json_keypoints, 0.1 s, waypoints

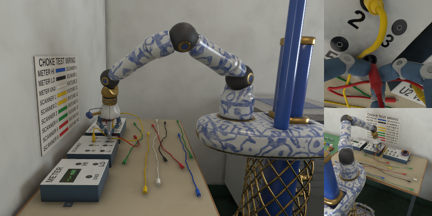R 601 -6 871, 7 -23 -97, 17 -96 24, 6, tips 0 -18 132, 6 5 131, -6 3 131. Base. Camera 413 1010 1210, -3 -98 -21, -100 3 3
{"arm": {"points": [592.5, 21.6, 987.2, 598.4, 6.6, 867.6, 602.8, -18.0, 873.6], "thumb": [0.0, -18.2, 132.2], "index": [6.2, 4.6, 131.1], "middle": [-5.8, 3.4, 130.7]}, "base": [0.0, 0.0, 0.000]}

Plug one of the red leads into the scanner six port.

{"arm": {"points": [592.3, 21.8, 985.6, 598.8, 4.1, 866.7, 602.2, -15.0, 871.4], "thumb": [0.0, -8.5, 126.5], "index": [-4.9, -2.5, 122.0], "middle": [5.2, -2.7, 122.6]}, "base": [0.5, -0.4, 0.000]}
